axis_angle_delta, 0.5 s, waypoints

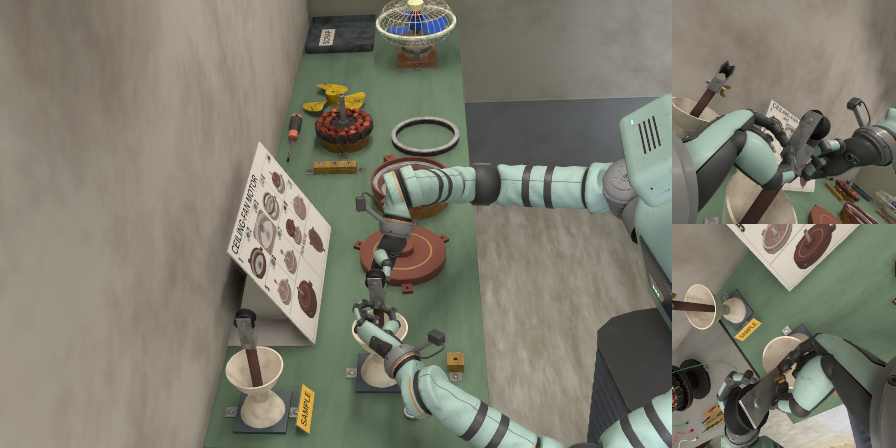R 642 -77 192, 22 94 -27, 21 -32 -92, 5, tips 9 26 89, 15 50 90, 5 37 59. L 649 -54 191, -18 -98 0, -96 17 -23, 3, tips 16 -27 90, 18 -48 92, 5 -37 53. Base. Camera 745 1084 1224, -3 -80 -60, -99 9 -8

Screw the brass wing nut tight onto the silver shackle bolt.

right position: 0.1 -0.2 -0.1; rotation: 0.23 0.93 -0.28 34.4; gripper: 0.0; thumb: 0.5 0.4 0.0; index: 0.0 -0.1 0.0; middle: 0.0 0.0 -0.5
left position: -0.2 -0.3 0.2; rotation: 0.23 -0.30 -0.93 0.4; gripper: 0.0; thumb: -0.1 -1.3 -0.6; index: 0.0 1.3 -0.7; middle: 0.0 0.0 0.0
base: 0.0 0.0 0.0
